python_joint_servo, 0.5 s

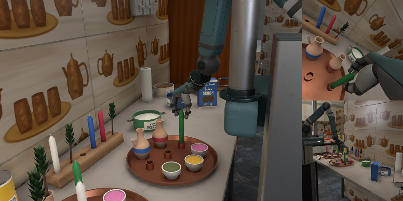R joints -58 37 133 -27 0, 287 386 149, 0 0 -100, 53 85 0, 30, tips 15 24 124, 24 69 125, 6 69 125. Torso joints 872. Base. Camera -639 168 529, 89 33 -32, 33 -94 -5
arm.servo_j([-1.006, 0.650, 2.315, -0.468, -0.002])
arm.gripper.move(0.030)
arm.move_thumb(0.015, 0.024, 0.124)
arm.move_index(0.024, 0.069, 0.125)
arm.move_middle(0.006, 0.069, 0.125)
torso.move(0.872)
base.move(0.000, 0.000, 0.000)

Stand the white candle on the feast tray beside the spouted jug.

arm.servo_j([-1.104, 0.469, 2.303, -0.277, 0.003])
arm.gripper.move(0.032)
arm.move_thumb(0.015, 0.023, 0.124)
arm.move_index(0.024, 0.070, 0.125)
arm.move_middle(0.006, 0.071, 0.125)
base.move(0.000, 0.000, 0.001)
